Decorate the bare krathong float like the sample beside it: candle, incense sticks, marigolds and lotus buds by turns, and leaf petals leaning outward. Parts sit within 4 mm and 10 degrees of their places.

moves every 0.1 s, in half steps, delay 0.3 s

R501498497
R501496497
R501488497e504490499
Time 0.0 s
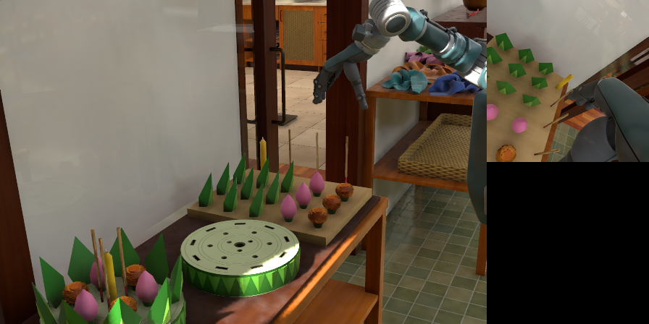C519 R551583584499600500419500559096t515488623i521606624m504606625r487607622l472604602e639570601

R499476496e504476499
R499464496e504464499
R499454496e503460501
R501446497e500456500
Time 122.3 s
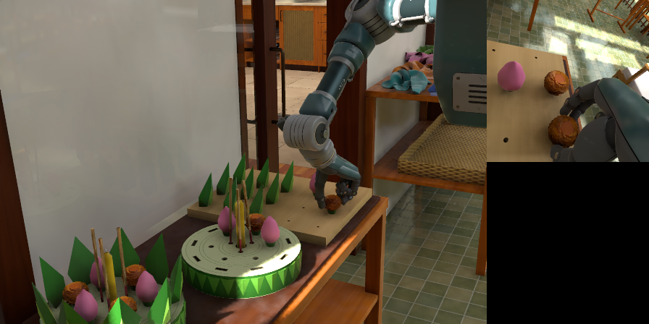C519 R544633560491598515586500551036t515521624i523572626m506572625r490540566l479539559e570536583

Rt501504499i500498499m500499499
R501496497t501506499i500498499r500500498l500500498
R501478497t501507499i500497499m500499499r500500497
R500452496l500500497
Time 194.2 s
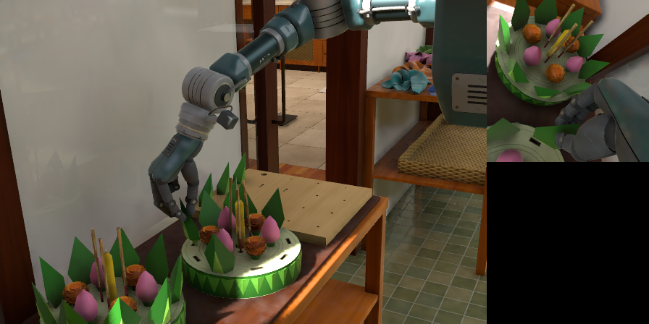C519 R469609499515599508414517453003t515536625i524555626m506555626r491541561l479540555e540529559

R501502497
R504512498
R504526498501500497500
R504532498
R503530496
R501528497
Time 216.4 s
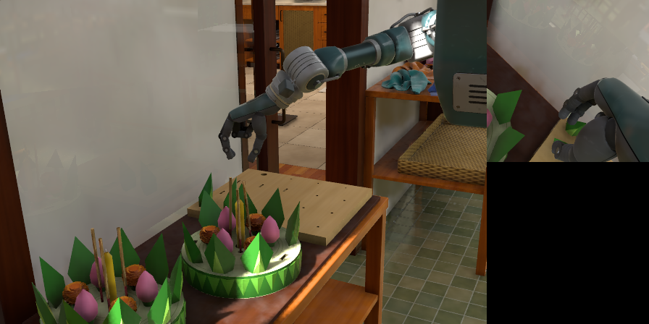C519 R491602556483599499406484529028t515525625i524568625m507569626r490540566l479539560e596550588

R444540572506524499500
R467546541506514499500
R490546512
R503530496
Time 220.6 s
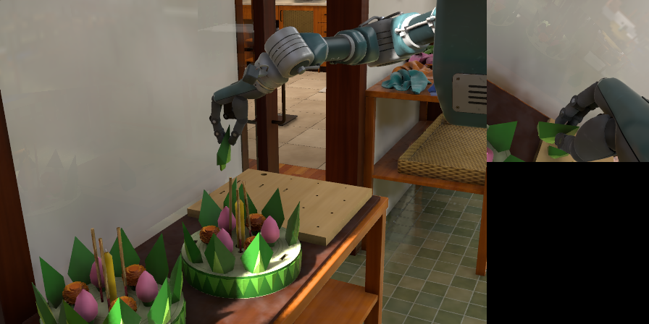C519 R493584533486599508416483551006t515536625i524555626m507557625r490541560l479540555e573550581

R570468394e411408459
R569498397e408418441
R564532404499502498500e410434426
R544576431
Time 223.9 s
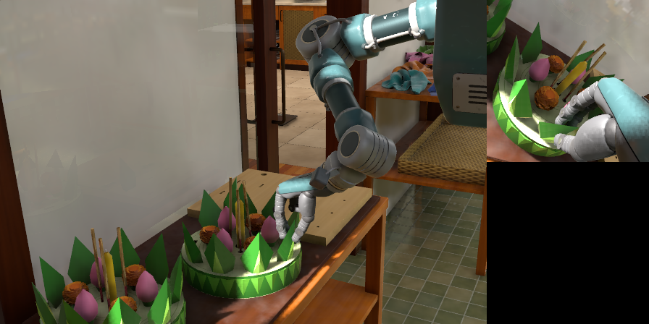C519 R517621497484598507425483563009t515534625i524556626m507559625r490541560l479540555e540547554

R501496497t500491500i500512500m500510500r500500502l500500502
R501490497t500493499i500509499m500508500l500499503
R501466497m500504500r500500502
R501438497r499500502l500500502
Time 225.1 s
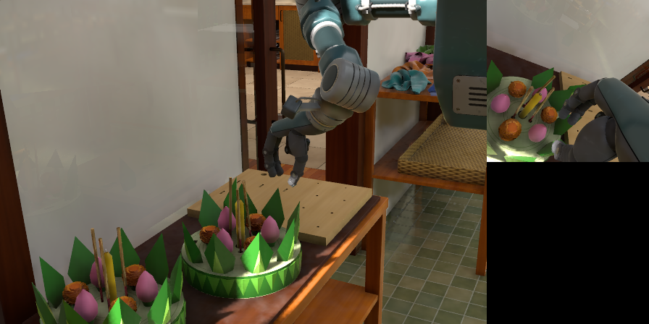C519 R512592508492599509459488590028t515525624i524568625m507568625r490540566l478539560e539526558

R475512566491584500500
R473510567491584500500
R474512569492582502500
R474512569493582504500
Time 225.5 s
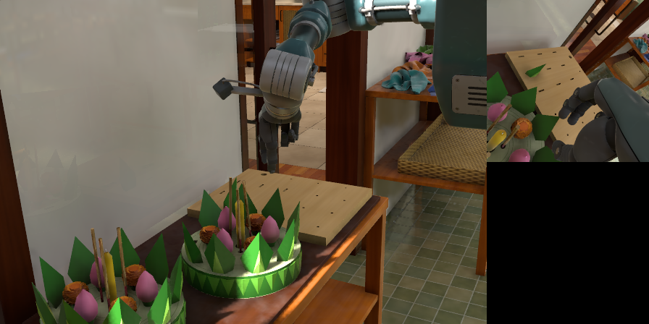C519 R507594521498600505512495599028t515525624i524568625m507568625r490540566l478539560e543530563

R476512570492582506500
R476512568492584506500
R477512567493584508500e495420503
R477512567495582509500
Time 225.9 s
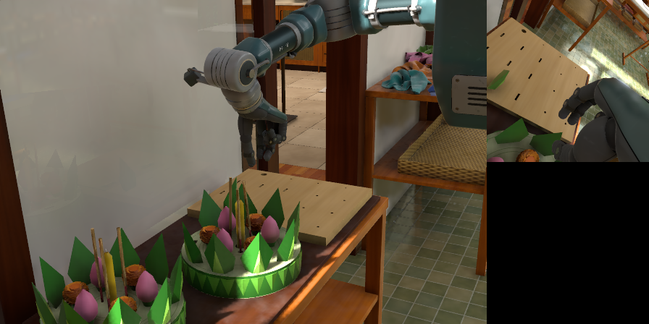C519 R501597538497600499572503569028t515525624i524568625m507568625r490540566l478539560e547533567

R473504571499584512500
R479516566495582509500e505494506
R476514570498582510500
R474516564501580511500
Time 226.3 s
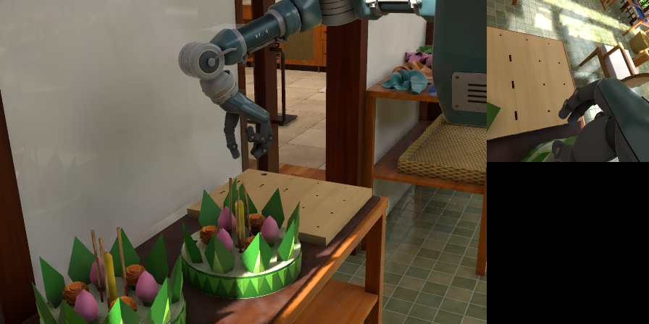C519 R496599551491600499597509522028t515525624i524568625m507568625r490540566l478539560e549525569

R480538554502572508500
R486554543504558507500
R494558523503532505500
R498548505
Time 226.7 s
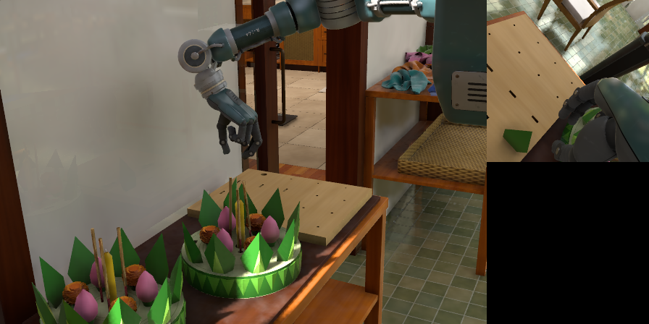C519 R491604565486599505592515465028t515525624i524568625m507568625r490540566l478539560e549528570

R500526496501500502500
R503508496
R504500498500500500500
hold
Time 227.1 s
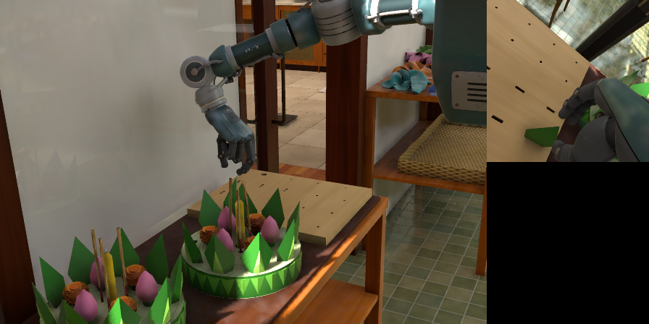C519 R489615568485598508586517452028t515525624i524568625m507568625r490540566l478539560e549534568

hold
R500524496t500502500i500498500m500497500
R498550496t500503500i499500500m500498500
R501560497t501512497i499495499m499495498r500500498l501500498
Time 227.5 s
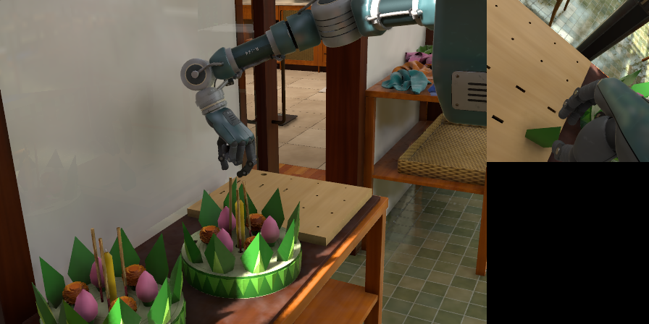C519 R489615569485599508586517452028t515525624i524568625m507568625r490540566l478539560e549534568

R501550497t500499500i500500501m500499500r500500501l501500500
R503528496t500506499i500496500m500496499r500500499l500500499
Rt499496502i500500501m500501501r500500501l500500501
Rt500503500i500497499m500498500
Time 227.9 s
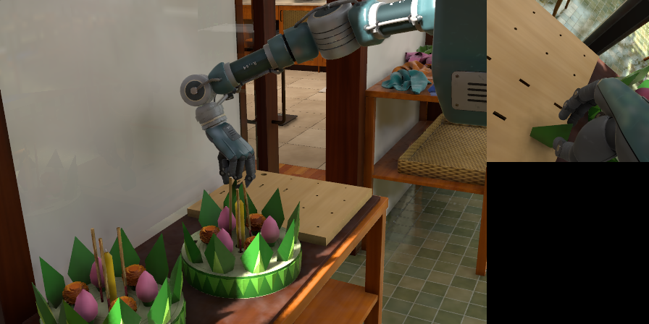C519 R489626569485599508586517452017t516532623i523565625m506564624r490540565l479539559e546542564

Rt500496501i500501500m500502501
Rt500501500i500497500m500498500
Rt500503500i500497500m500496500
Rt500504500i500496500
Rt500504500i500495500m500496500
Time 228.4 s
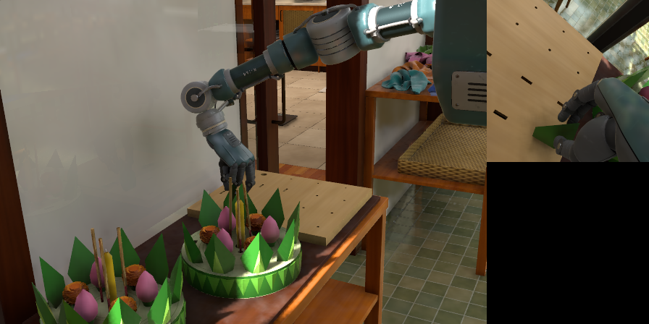C519 R489627568485599508586517452019t515530624i523564625m506564625r490540566l479539560e546542564

Rt500503500m500496500
Rt500503500i500495500m500496500
Rt500503500i500495500m500496500
Rt500504500i500495500m500495500
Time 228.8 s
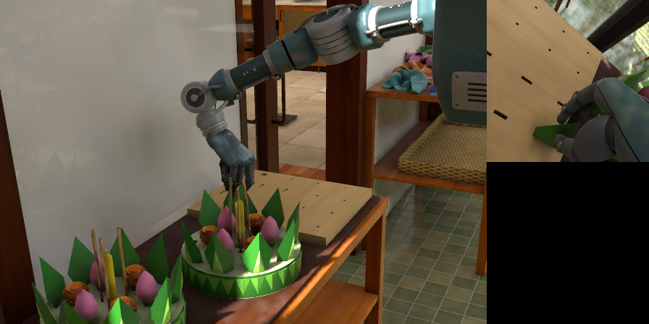C519 R489627568485599508586517452010t515534624i523559625m506559625r490540566l479539560e546542564

Rt500499500i500500499m500495500
Rt500504499i499498499m500499499l500500499
R501496497t500505498r500500497l500500498
R501476497t500507498i500497500l501500497
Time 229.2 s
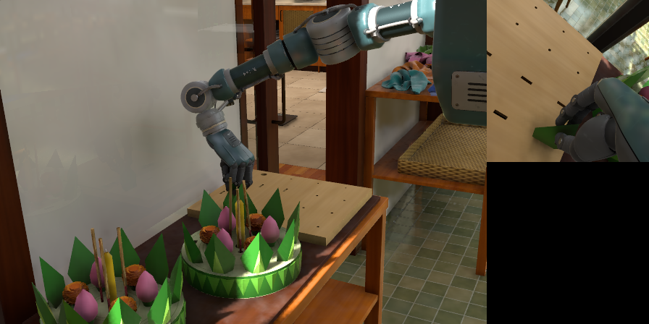C519 R489627568485599508586517452004t515535625i524555626m506554626r490540566l479539560e546542564

R501450497m500498499r500500497
R503418496t500505499r500501498l500501498
R501400493500494500500
R495400480500468500500
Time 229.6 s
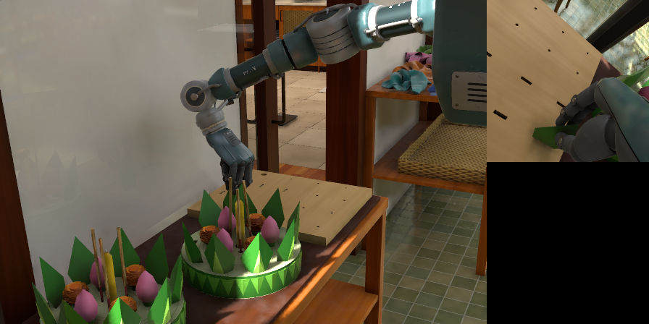C519 R489624569485599508586517452004t515537624i524555626m507556625r490540563l479539557e547539566

R488416466500438500500
R480440456500422500500
R480460456502416499500
R480474456501416497500
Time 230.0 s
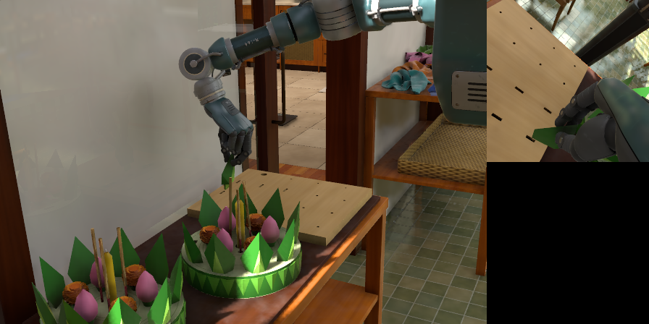C519 R488603565483598504594518473003t515537624i524555626m507555625r490541562l478540556e548527569

R481480458500416500500e480468477
R481484458500416500500e483470479
R481484456500416500500t501504499i499497499r500500499l501500499
R480486454500416500500
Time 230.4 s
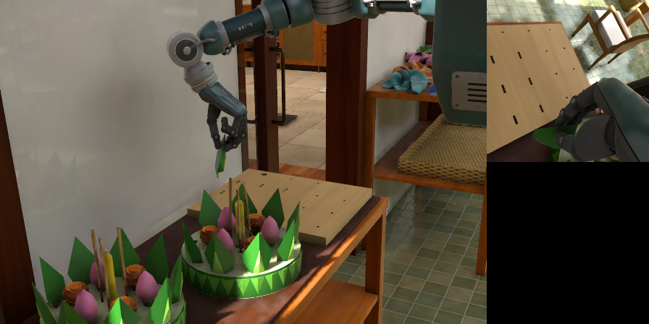C519 R483596556484598494593517532003t515537624i524555626m507555625r490541562l478540556e544520564

R480488454500416500500
R480486456500416500500
R480486454500416500500
R480488454500416500500
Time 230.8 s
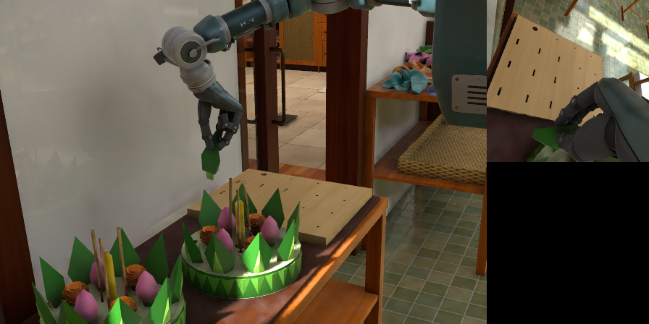C519 R480594548489598486563517576003t515537624i524554626m507555625r490541561l479540555e542515562

R480488454500416500500
R480488454501416502500
R480486454499416503500
R480488454500416500500
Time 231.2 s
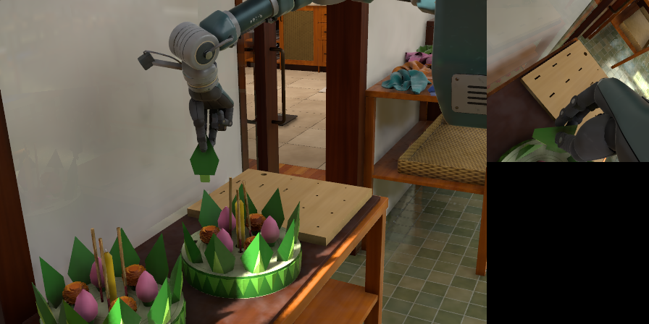C519 R476591539500599483507517598003t515537624i524554626m507555625r490541561l479540555e543511561

R480492454500416500500e504494504
R479496453500416500500e504496504
R479500453498416501500e503506505
R479514453498416501500e501520506
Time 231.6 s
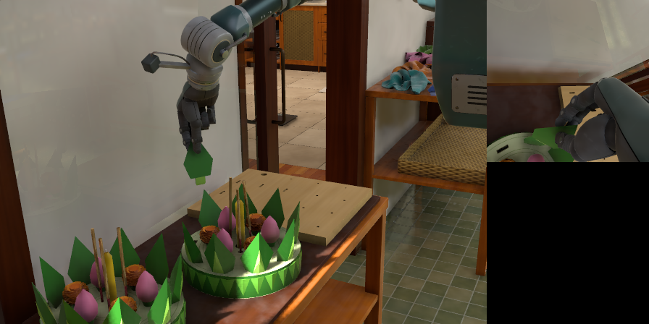C519 R471589530510599486448517584003t515537624i524554626m507555625r490541561l479540555e544508563

R482532455501420502500e497530504
R488564468501444502500e490546498
R496590482500472500500e485558492
R500584491498490501500t502504499
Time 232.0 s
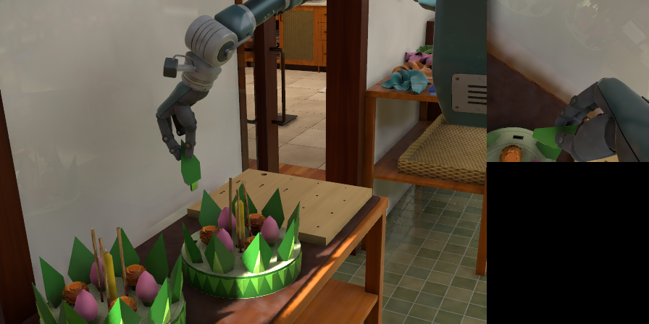C519 R467592520517598495407517532003t515537624i524554626m507555625r490541561l479540555e544511563

R501560497
R501528497500500500500
hold
hold
